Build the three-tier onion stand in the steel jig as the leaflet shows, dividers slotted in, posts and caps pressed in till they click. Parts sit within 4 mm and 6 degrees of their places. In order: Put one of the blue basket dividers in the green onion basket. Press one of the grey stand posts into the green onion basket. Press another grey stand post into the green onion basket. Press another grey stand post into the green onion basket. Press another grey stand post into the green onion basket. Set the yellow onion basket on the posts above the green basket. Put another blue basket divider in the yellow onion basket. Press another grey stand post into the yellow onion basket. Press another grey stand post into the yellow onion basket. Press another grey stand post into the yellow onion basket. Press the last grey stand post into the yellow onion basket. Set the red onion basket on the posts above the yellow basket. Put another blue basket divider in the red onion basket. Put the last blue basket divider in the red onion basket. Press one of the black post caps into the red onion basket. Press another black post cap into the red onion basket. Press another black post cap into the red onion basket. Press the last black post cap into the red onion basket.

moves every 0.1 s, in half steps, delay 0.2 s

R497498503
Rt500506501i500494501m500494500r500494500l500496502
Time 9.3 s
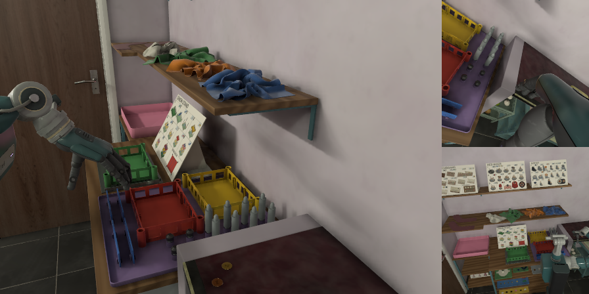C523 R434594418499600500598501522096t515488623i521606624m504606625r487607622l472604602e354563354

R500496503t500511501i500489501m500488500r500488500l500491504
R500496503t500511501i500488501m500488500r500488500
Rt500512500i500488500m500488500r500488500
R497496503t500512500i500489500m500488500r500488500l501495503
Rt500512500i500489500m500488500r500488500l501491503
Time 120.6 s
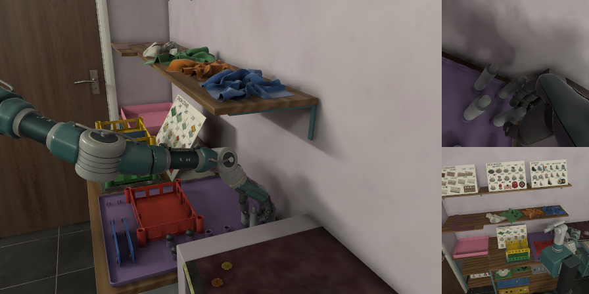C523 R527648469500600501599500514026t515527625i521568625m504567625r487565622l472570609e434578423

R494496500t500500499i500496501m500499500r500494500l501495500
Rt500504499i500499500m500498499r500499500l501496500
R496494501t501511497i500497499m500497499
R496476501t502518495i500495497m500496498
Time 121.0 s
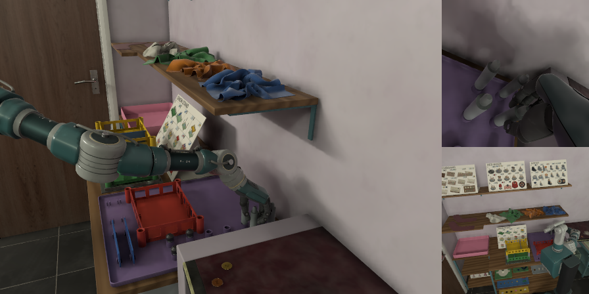C523 R527650469500600500599500514018t515530625i521564625m504563626r487558622l472564609e434578423

R496454501t501519494i500492497m501495498
R496442498i500491497m501493497l500499500
R494446500t501515495
R496464498i499490497
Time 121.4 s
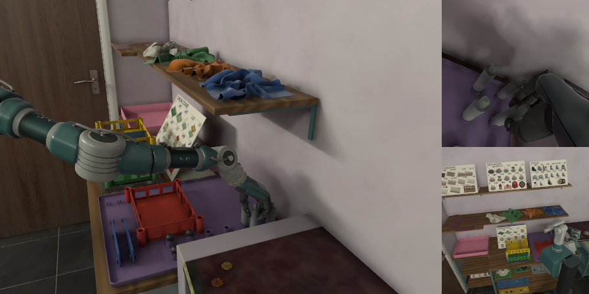C523 R527646469500600500599500514015t516534624i521565625m504563626r487558622l473561609e434577422

hold
hold
hold
R479486503
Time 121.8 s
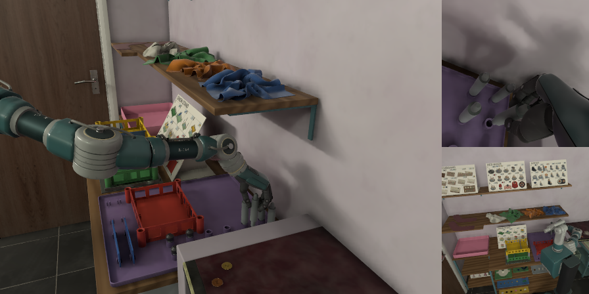C523 R527638469500600500599500514015t516533624i521564625m504563626r487558622l473560609e434574419

R460474506e491482468
R433464511e488470452
R412464524
R401466539
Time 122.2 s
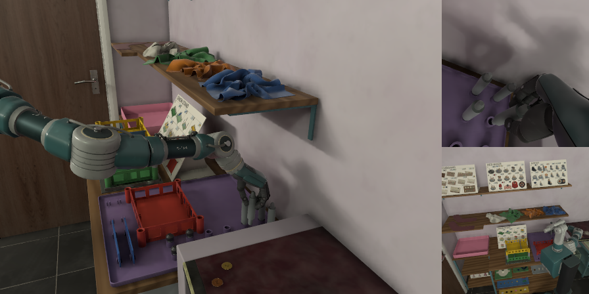C523 R523636470500600500599500514015t516533624i521564625m504563626r487558622l473560609e433572416

R402468552
R407468560
R412468569498496501500
R418470577498492501500
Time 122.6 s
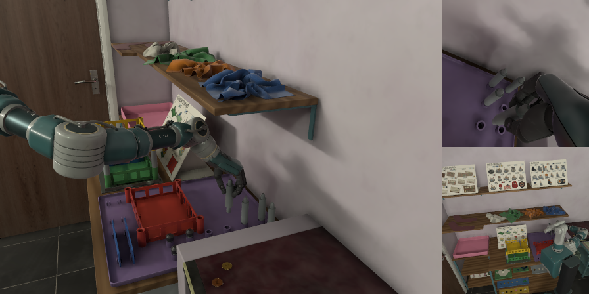C523 R505629476501600500599499513015t516533624i521564625m504563626r487558622l473560609e430567407

R424470583500490500500
R428472584500488500500
R429472589500486500500
R434472592500486500500e520508554
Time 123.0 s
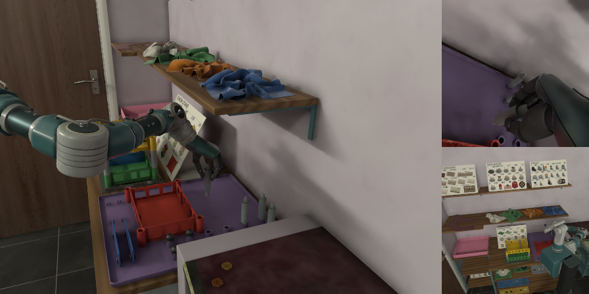C523 R489623491501600500598499518015t516533624i521564625m504563626r487558622l473560609e431568410

R437472595500486500500
R440474595500484500500
R440476595500482500500
R443474595500484500500
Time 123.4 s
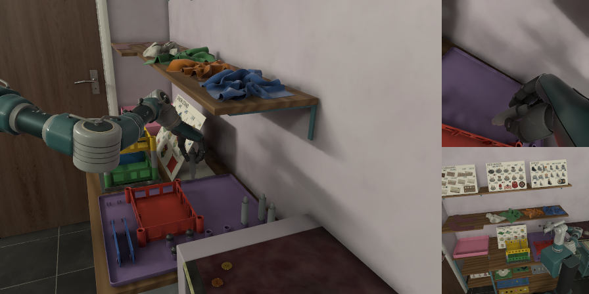C523 R476618510501600500596499527015t516533624i521564625m504563626r487558622l473560609e435570421

R444474597502484499500
R444476597502484499500e510502581
R444478597500482500500e507496584
R445476598499482498500
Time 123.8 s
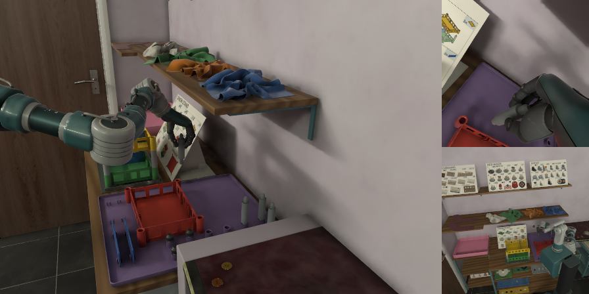C523 R464613529501600500592499538015t516533624i521564625m504563626r487558622l473560609e438573436

R445476598500482497500
R444478597502484499500
R444478597502484499500
R444478597502482499500
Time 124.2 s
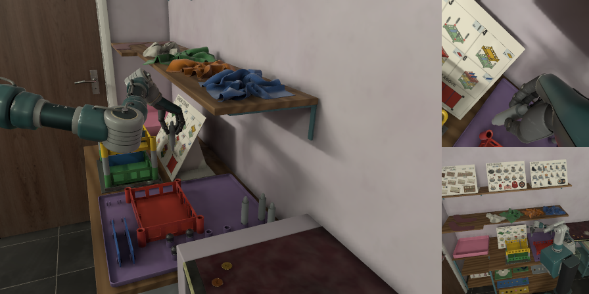C523 R454609550502600500587498549015t516533624i521564625m504563626r487558622l473560609e439573455

R444478597502482499500e480484587
R444480597502484499500
R442478598500484497500
R440482595500484497500
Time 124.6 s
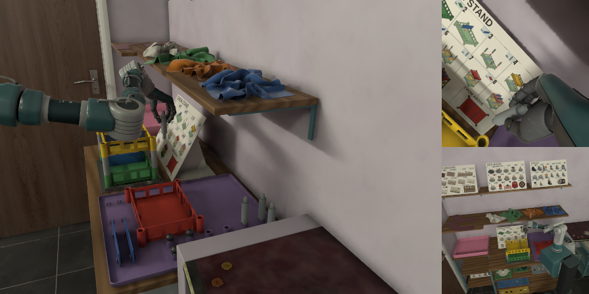C523 R443605569503600501580498560015t516533624i521564625m504563626r487558622l473560609e435572473

R440482595502484499500t500515495m500492497
R438484594502484499500
R437482595502484499500e446474584
R433484593502486499500
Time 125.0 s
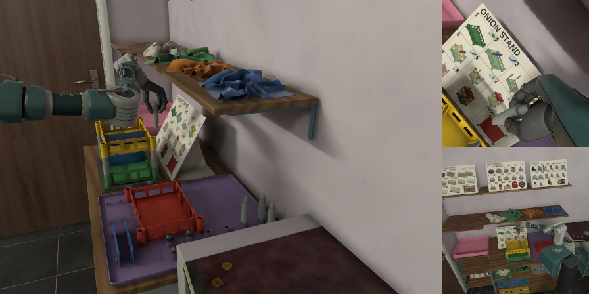C523 R431601589504600501573497568015t516533624i521564625m504563626r487558622l473560609e427569491

R433486590502486499500
R430492587500486500500e427462577
R435494584502488499500e426446570
R447498565502492499500e435450554
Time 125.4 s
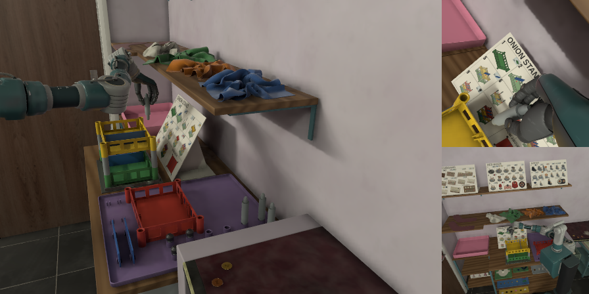C523 R419598609504600501565496576015t515533624i521564625m503563626r487558622l473560609e415564508

R462504544502494499500e448472538
R480502520e470488521
R492500507
hold
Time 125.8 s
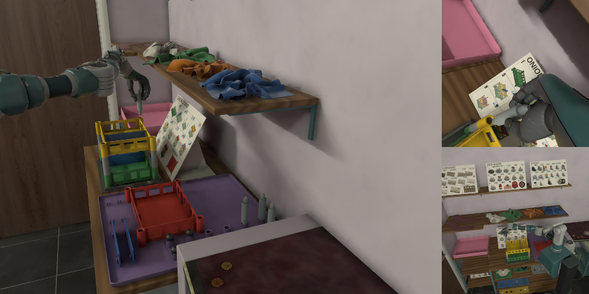C523 R408598623504600501560496580015t515533624i521564625m503563626r487558622l473560609e402555519

hold
hold
hold
hold
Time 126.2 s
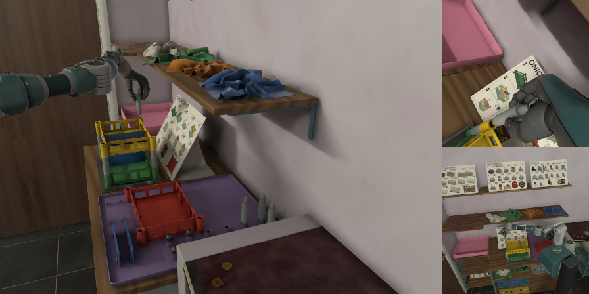C523 R407598624504600502560496580015t515533624i521564625m503563626r487558622l473560609e401554520

hold
R499500496
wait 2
R497498497
hold
R500502497
R503508497
R505516496
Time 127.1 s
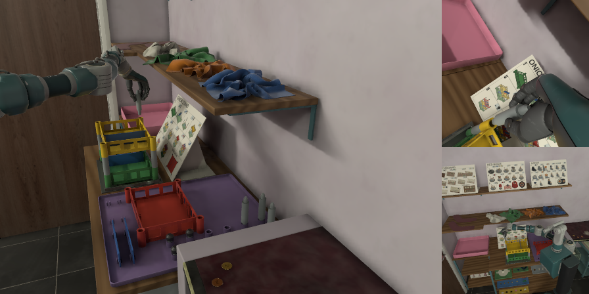C523 R407598624504600502560496580015t515533624i521564625m503563626r487558622l473560609e401554519

R502520496499500498500
R499524496t499514495
R497528497
R497528497
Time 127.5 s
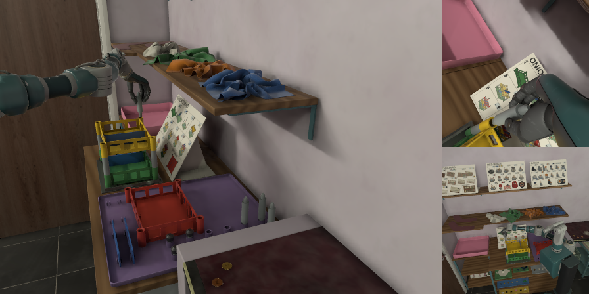C523 R408601623505600502560496580015t515533624i521564625m503563626r487558622l473560609e402556519

R499528498
R497520497
R497510497
Rt501515496m501492497
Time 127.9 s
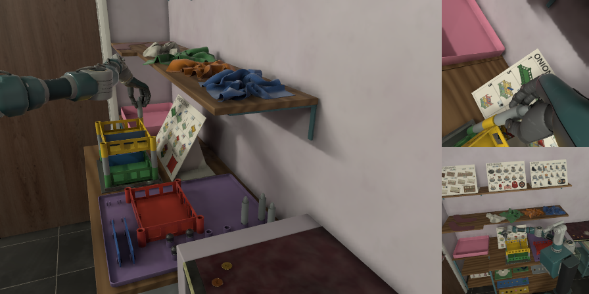C523 R408607623505600501560496580015t514533624i521564625m503563626r487558622l473560609e401559519

hold
hold
R500516497t503524491i500487496m501490496
R500526497t504529488i500484495m501488495
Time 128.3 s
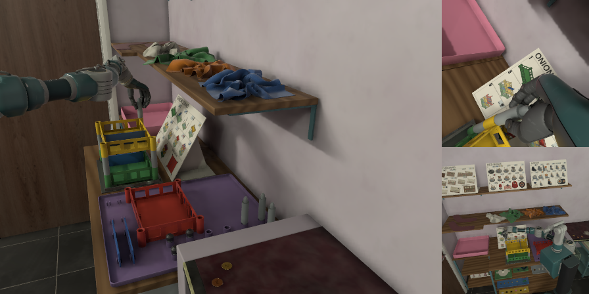C523 R408607623505600502560496580015t514533624i521563625m504563625r487558622l473560609e401560519

R497532497t504530487i499484494
R499534498t504531486i499485495m500490496
R500536497
R500532497
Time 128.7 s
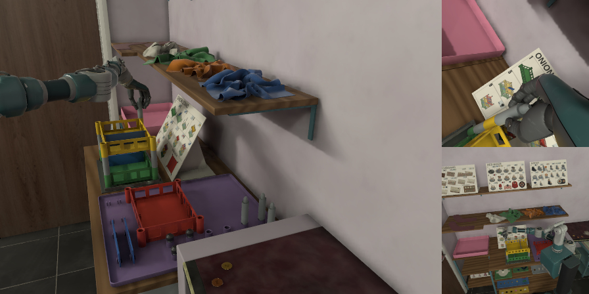C523 R408608623505600503560495580014t515534624i522564625m504563625r487558622l473560609e401560519

R500522497
R500512500
R500510500
hold
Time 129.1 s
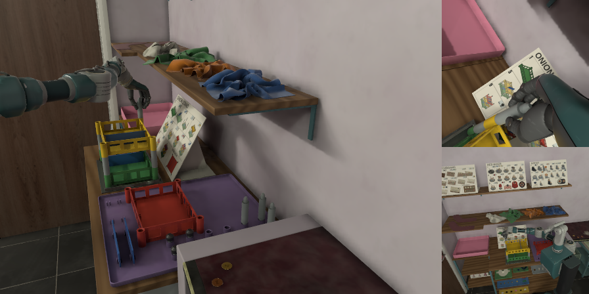C523 R408608623505600503560495580013t515536623i522565625m503564625r487558622l473560609e401561519

hold
R499506498
R499498498
R499492498
R499486498
hold
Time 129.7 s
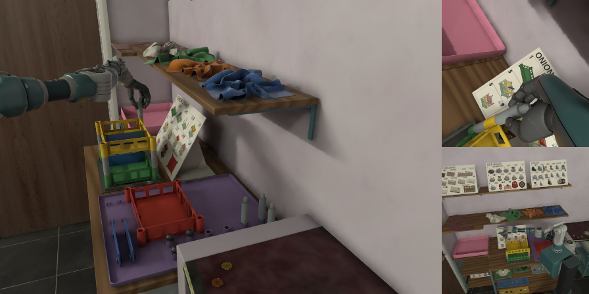C523 R408607623505600502560496580014t515535623i522564625m503564625r487558622l473560609e401560519

R497488497
hold
hold
hold
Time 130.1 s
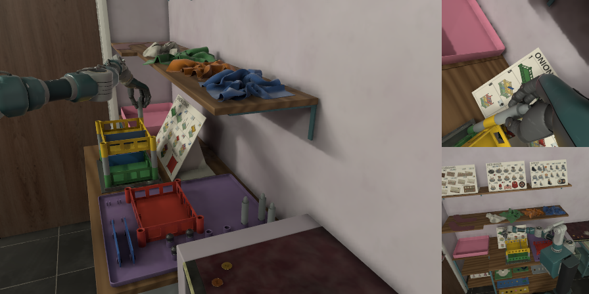C523 R408607623505600501560496580014t515535624i522564625m503564626r487558622l473560609e401560519

R497502500t503523491i498488496m501492497
R497510500t501508498i499496499m500497499
Rt500499500i500501500m500501500l500501500
Rt500499500i501501500m500501500r500502500l500502500
Rt500499500i501502500m500502500r500503500l500503500
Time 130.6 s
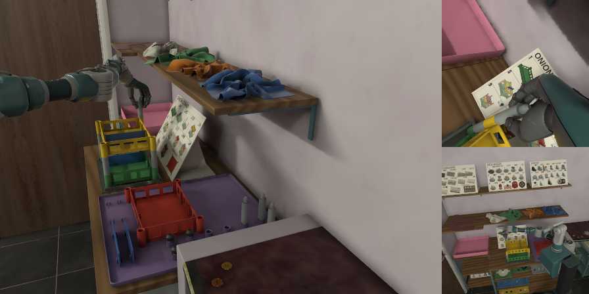C523 R408607623505600502560496580015t515534624i521565625m503564626r487558622l473560609e401560519

R497498497t500498500i500502500m500502500r500504500l500503500
R497478497t500493500i500506500m500506500r500507500l500507500
R497458497t500486500i499511500m501510499r500515500l500511501e498476504
R497444497t500488500i499508500m501508499l500511500e498468501
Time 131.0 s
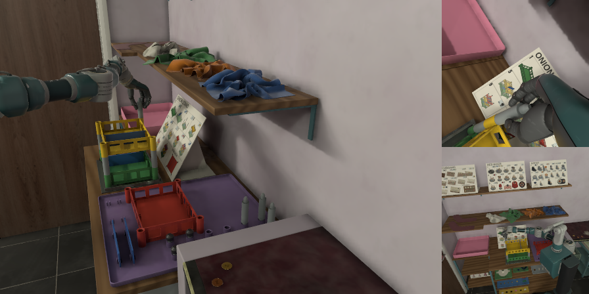C523 R408607623505600501560496580019t515532624i522567625m503566626r487561622l473562609e401560519

R500448494i499503500l500509500e502470499
R507464481m500501500
R515486460
R527498431i500499500
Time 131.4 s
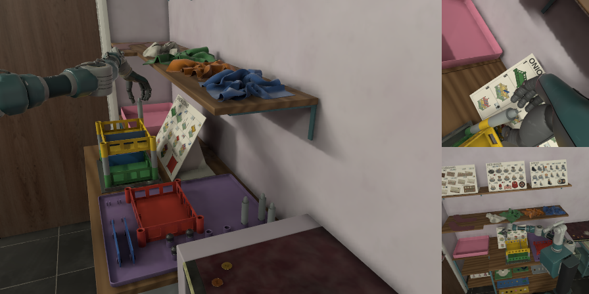C523 R408598623505600502560496580041t515520624i521576625m504575625r487575622l473575609e402554519

R536502410501502502500
R542502399501508502500e584504416
R544504395501514502500
R544506395503520503500
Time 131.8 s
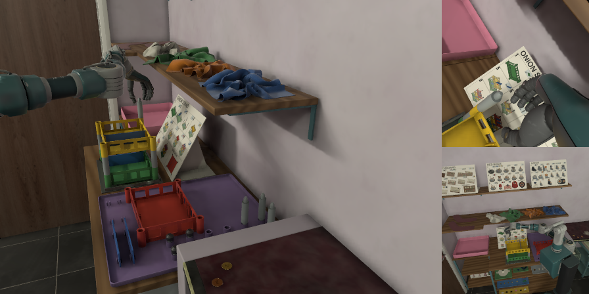C523 R413597611505600502560496580042t515519624i521575625m504575625r487576622l473577609e415555508

R544508395503526503500
R545510397504528505500
R545512397504530505500e541512416
R547514395504532505500e535508416
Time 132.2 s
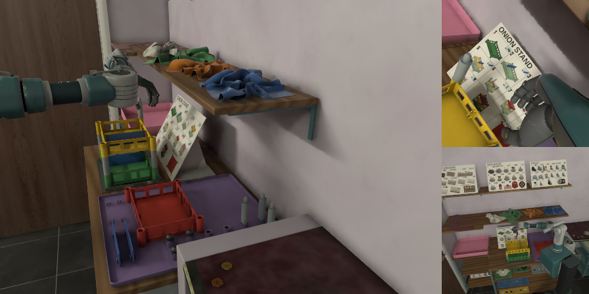C523 R421597593504600504568495573042t515519624i521575625m504575625r487576622l473577609e429556490

R547514398504534505500e530508416
R548516400504534505500e524514415
R551516400505534503500e518512418
R551518400504536505500e516510412
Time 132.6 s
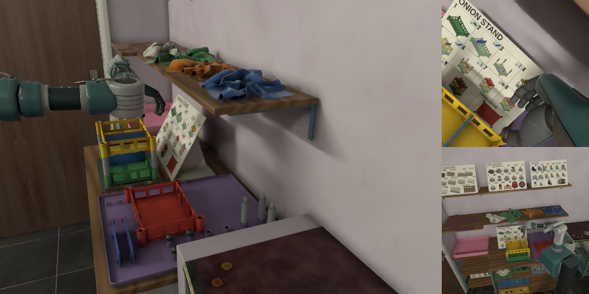C523 R432600569502600507584495554042t515519624i521575625m504575625r487576622l473577609e437559472

R551520400504536505500
R552520401504534505500
R553520403505532503500
R556522406505532503500
